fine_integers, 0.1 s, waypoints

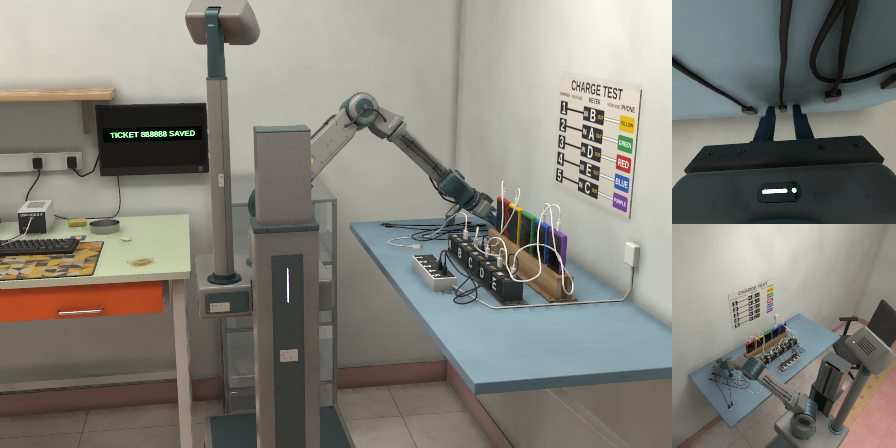R 183 -712 15, 10 -75 -65, 99 13 0, 24. Base. Camera -2159 248 670, 95 -18 -25, -19 -98 0
18321,-71153,1543,15770,17974,-7230,2440,0,0,0

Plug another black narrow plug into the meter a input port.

18292,-71179,1311,15701,18069,-7280,39,36,-1,-5
